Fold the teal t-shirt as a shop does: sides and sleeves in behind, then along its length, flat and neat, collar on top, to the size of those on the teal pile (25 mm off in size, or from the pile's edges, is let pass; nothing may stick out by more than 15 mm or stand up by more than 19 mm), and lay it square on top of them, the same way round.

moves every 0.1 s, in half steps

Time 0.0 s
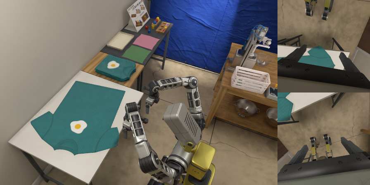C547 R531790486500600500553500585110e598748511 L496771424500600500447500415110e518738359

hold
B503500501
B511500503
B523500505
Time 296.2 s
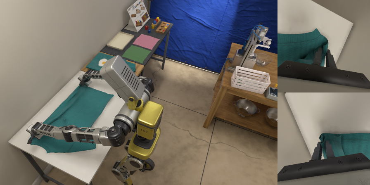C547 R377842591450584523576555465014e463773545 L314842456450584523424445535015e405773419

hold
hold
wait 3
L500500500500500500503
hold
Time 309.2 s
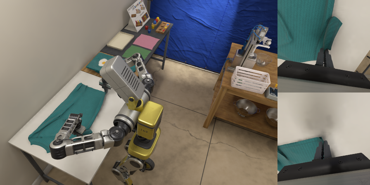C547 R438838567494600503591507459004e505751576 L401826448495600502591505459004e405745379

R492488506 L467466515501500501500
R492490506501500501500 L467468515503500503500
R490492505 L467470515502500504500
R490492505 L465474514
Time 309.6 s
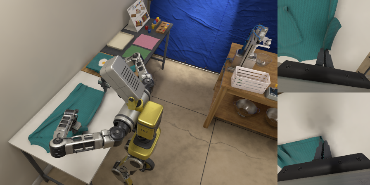C547 R436836569493600503591508459004e504751576 L394819451493600503591507459004e404742381

R490492505 L465478517500500503500
R490494505500500503500 L464482518502500504500
R490494505 L464486515
R489496506 L464492515503500503500
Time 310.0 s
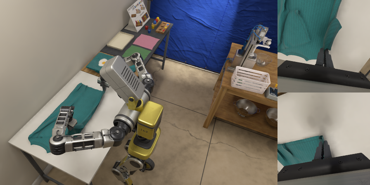C547 R434834570492600503591509459004e504750576 L387815454491600504591509459004e404741384

R489498506501500501500 L465498517503500503500
R490502505 L464502515502500504500
R490502505 L464508515502500504500
R490502505 L464512518502500504500
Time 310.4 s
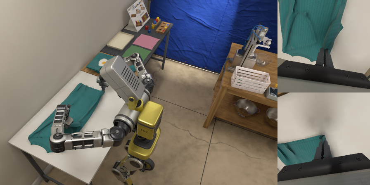C547 R432834571491600504591509459004e502751575 L379815458489599505590512459004e403742387

R490504505501500501500 L465518517
R490506505 L465520517502500504500e495504526
R490508505500500503500 L465524514e496506521
R490508505 L465526514502500504500
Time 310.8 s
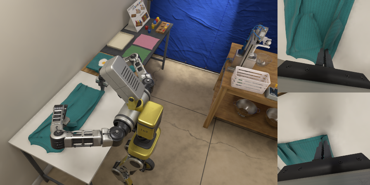C547 R429835572490599504591511459004e500751575 L372819461487599506590514459004e402744393

R492508503 L467530515
R492508503501500501500 L468532517502500504500
R490508505 L469534515
R492510506 L469534512503500503500
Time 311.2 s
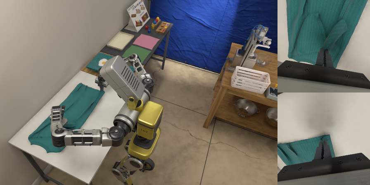C547 R428837572490599505590512459004e499752574 L365826464485599506590516459004e401749398

R492510503 L472532512503500503500
R492510503 L472532512
R492510503501500501500 L475532512500500503500
R494512503 L475530512
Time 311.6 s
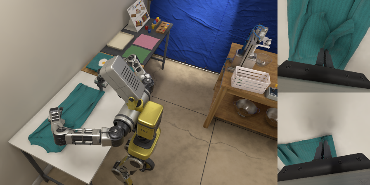C547 R426839573489599505590512459004e497754574 L359833467484598508590518459004e400754403

R494510503500500503500 L476528511502500504500
R493510504 L478526509
R494510503 L479524508
R493510502 L480520509501500501500
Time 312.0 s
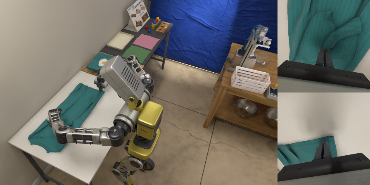C547 R425841574488599505590513459004e496755573 L354839469482598508589520459004e401759408

R494508503 L482518508
R496508502 L485514508500500503500
L490508505
hold
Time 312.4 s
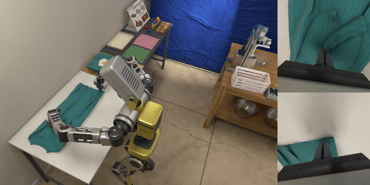C547 R424843574488599505590513459004e495756573 L351842470481598508589521460004e402761412

hold
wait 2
R500504500 L500502500
R499506501
R499510501 L499504501
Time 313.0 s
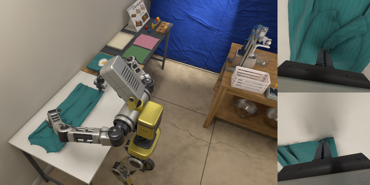C547 R424844574488599505590513459004e494756573 L351842470481598508589521460004e402762412

R500510500 L497506500
R500510500 L497506500
R500508500500500500510 L497504500500500500510
R496506502 L494502503
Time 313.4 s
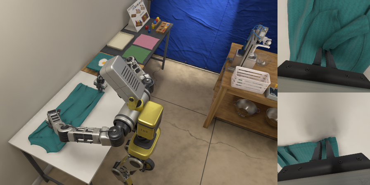C547 R423845574488599505590513459014e494757572 L350843470481598508589521459014e402762413

R492504503500500500512 L492500506500500500512
R489504506 L489498506
R489504506500500500514 L489496506500500500514
R488504507 L486496506
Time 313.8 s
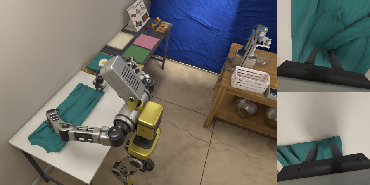C547 R421845575488599505590513459040e492757572 L348842472481598509589521459040e402763415

R488504507500500500514 L485498508500500500514
R485504508 L485498508
R486504506500500500514 L485496508500500500514
R485504508 L485496508
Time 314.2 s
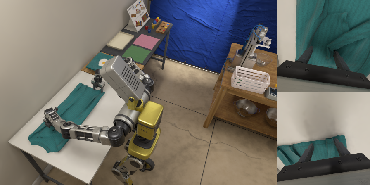C547 R418844577488599505590513459068e489758570 L345842473481598509589521459068e403764420

R486504509501500501510 L485498508500500500510
R486504509 L488498507
R489504506 L489498506
hold
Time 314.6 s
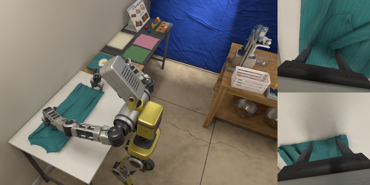C547 R415844578488599505590513459078e487759569 L342841474481598509589521460078e405766425

hold
hold
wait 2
R499502501 L499500501501500501500
R499500501 L499500501502500504500
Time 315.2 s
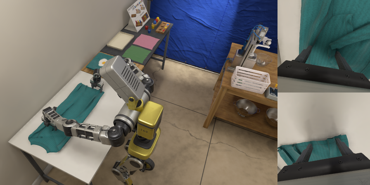C547 R415844578488599505590513459078e487759569 L342841474481598509589521460078e405766425

R499496501502500504500 L499500501502500504500
R499494501503500506500 L499500501502500504500
R499494501503500506500 L497498503503500506500
R496496499503500506500 L497498503503500506500
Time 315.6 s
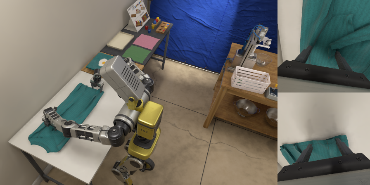C547 R415843578485599507590516459078e488758570 L342841475477597510588525460078e404765422

R494496500503500506500 L494500503502500504500
R492496500502500504500 L492500506502500504500
R487498502502500504500 L490500510502500504500
R483498503502500504500 L489500512502500504500
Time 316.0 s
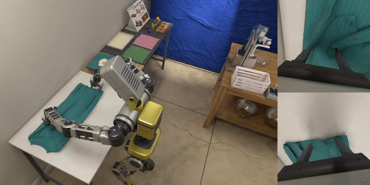C547 R413842578482598508589520459078e488758570 L340841476474596512587528460078e404765422

R482498502502500504500 L488500513502500504500
R479498502502500504500 L485498513
R479500505 L483498515503500503500
R479500505500500503500 L485500513503500503500
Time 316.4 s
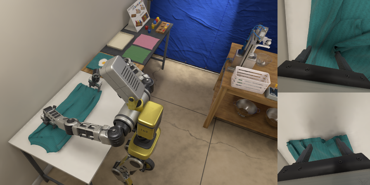C547 R409842579479597509589523460078e486759569 L337840479472595513587531461078e407767428

R482500502502500504500 L486498512502500504500
R484500502 L489498512
hold
R496500502
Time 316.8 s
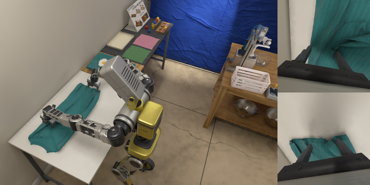C547 R406842579478597510588524460078e484759567 L335840481471595514586533461078e411770437

hold
hold
hold
hold
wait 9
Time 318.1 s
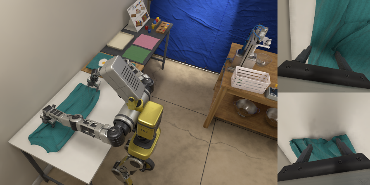C547 R406842579478597510588524460078e484759567 L335840481470595514586533461078e411770437

R504502498 L499490501
R507502498 L497482503
R510502498 L497474503
R513502498500500497500 L499474501
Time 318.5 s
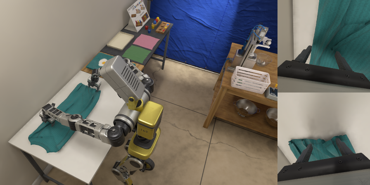C547 R407842579478597510588524460078e485759568 L335836481470595514586533461078e410768436

R516502498 L501472496499500499500
R516502498e506490505 L505472494498500496497
R516502498499500499500 L511468491497500494500
R516502498497500497500 L517468485498500493496
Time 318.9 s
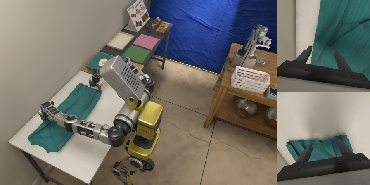C547 R410842579479597509589523460078e486758569 L336830480473596512587530460073e406763430

R517502497498500496500 L521466478497500492500
R517502497498500496500 L525468474497500492500
R516502498 L529468472496500493500
R516502498498500496500 L532472469496500493496
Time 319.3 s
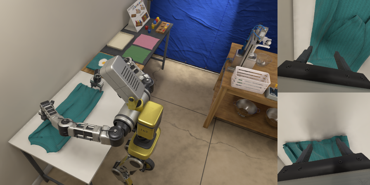C547 R414843578482598508589520459078e488757570 L342823474478597510588524460069e402755418

R514502500 L532476469497500492500
R513502498 L529480469497500492500
R511502500499500499500 L529482469498500493500
R508498500 L530482471498500493500
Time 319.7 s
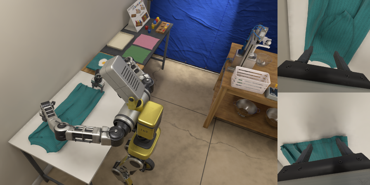C547 R416843578484598507589518459078e490757571 L348819468483598508589519460069e401750408

R506490500 L529484469497500494500
R501478499 L530486471497500494497
R500468500 L532488469497500494500
R500464500499500499497 L530488468497500492500e503480467
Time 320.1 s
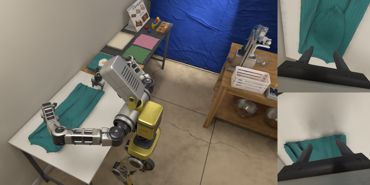C547 R417838578484598507589518459077e492755572 L355816461487599506590515459066e401747400

R501460501 L529490469
R504456501500500497500 L527492471497500494500
R509454503500500497500 L527494471497500494500
R511456502500500497496 L526494472497500494500
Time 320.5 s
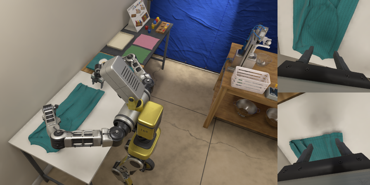C547 R418829578485599507590516459071e494751573 L361814455490599504591510459066e401744393

R514460502 L525496474
R514464502499500499500 L522498477498500496500
R513468504497500497500 L521498478
R511476502 L516498482498500496500
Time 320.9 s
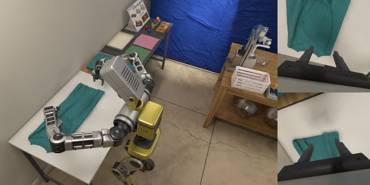C547 R421821579487599506590514459071e498748574 L365813450493600503591508459066e403743387

R507486501 L510500490
hold
hold
L500500500
R500500503
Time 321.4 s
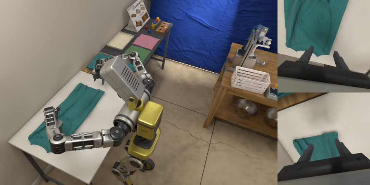C547 R422820579487599506590514459071e499747574 L366813449494600503591507459066e403743386

R505496513503496500500
R508492524506492500503
R511488532507490501500
R512486536507488501505
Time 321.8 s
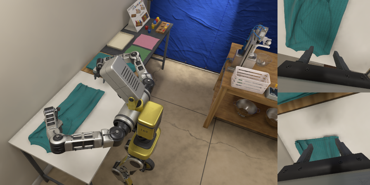C547 R424818584486599509592516465076e500746575 L366813449494600503591507459066e403743385

R514486541508488500500e516490504
R516486545510486501500e516488504
R517486549510484501500
R517486552510484501505
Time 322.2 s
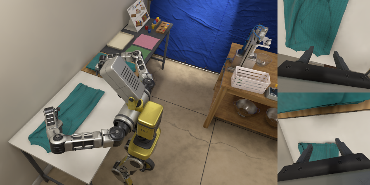C547 R427815594484598514595519476081e504745576 L366813449494600503591507459066e403743386

R519488553511484500500
R519490556513482501503
R520490557513482501500
R520492560513482501500
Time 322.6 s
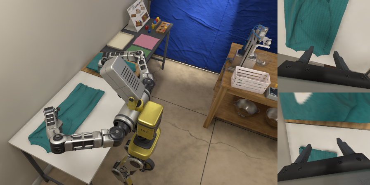C547 R431813606482596520597520491084e509745577 L366813449494600503591507459066e403743385

R520496560514482500500
R522500562514482497505
R520500560515482495500
R520502560515482495500
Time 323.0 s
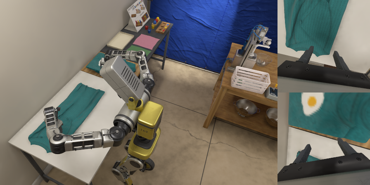C547 R435813619480594528598519506089e512746577 L366813449494600503591507459066e403743385

R522504559514482494500
R522506559514484494505
R520506557514484494500
R520508555514484494500
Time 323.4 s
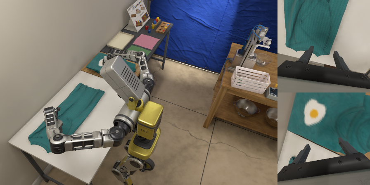C547 R440814631481592535597513520094e512748577 L366813449494600503591507459066e403743385

R517510552514484494500
R517512549514486494504
R516512545511488494500
R514512543511488494500
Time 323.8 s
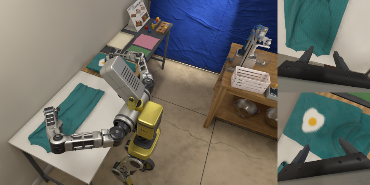C547 R444816641481589541595506531098e511750577 L366813449494600503591507459066e403743385

R513512539510488495500
R511512535510488495500
R509510531508490497500
R508510527507492498503
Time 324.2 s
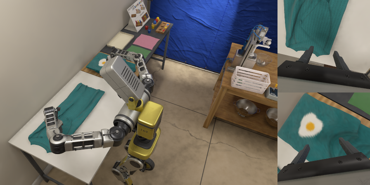C547 R446819649480587545592501539100e509753577 L366813449494600503591507459066e403743385

R508506515504496498500
hold
hold
R500500500
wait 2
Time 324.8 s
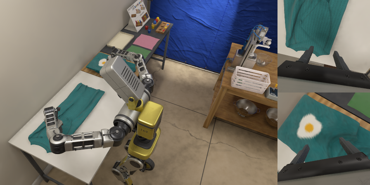C547 R446819650480587546592500540101e508754577 L366813449494600503591507459066e403743386

hold
hold
hold
R499502499
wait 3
R500504500
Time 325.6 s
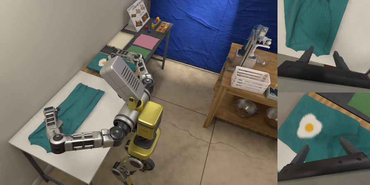C547 R446820650480587546592500540101e508754577 L366813449494600503591507459066e403743386

R500508500
R500512500
R500516500
R500518500
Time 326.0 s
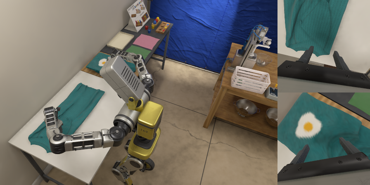C547 R446823650480587546592500540101e507755577 L366813449494600503591507459066e403743386

R500518500
R500520500
R500520500
R500520500
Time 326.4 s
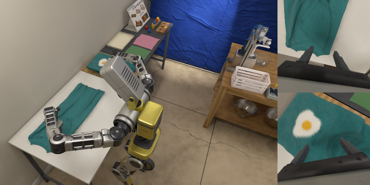C547 R446827650480587546592500540101e506757576 L366813449494600503591507459066e403743386

R500520500
R500518500
R500518500
R499514501
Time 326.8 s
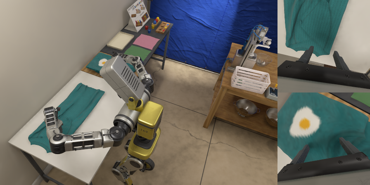C547 R446831650480587546592500540101e505759576 L366813449494600503591507459066e403743386

R500510500
R500508500
hold
hold
hold
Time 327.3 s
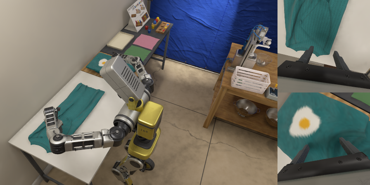C547 R446831650480587546592500540101e504760576 L366813449494600503591507459066e403743386

hold
R501506501
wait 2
R503506500
R504506498e501494501
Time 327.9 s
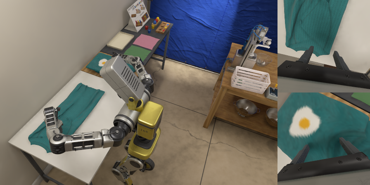C547 R446831650480587546592500540101e505760576 L366813449494600503591507459066e403743386

R507506498
R510506498
R513506495
R517506494
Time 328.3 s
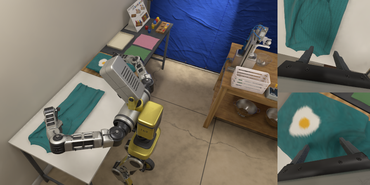C547 R447831649479586546591500541100e506758576 L366813449494600503591507459066e403743386

R520508494497504500500
R521506492
R521506492
R521506492
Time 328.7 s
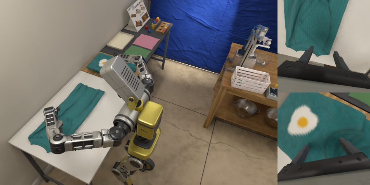C547 R450831648480586547592500540100e510757577 L366813449494600503591507459066e403743386

R524506492
R524506492
R524508492499504499500
R522508494
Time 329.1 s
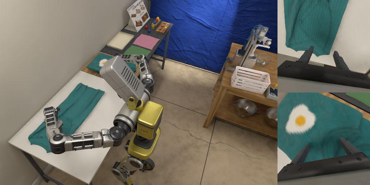C547 R453831647480586547592500540100e515756578 L366813449494600503591507459066e403743386

R520506494
R518506495
R514506497
R508506497
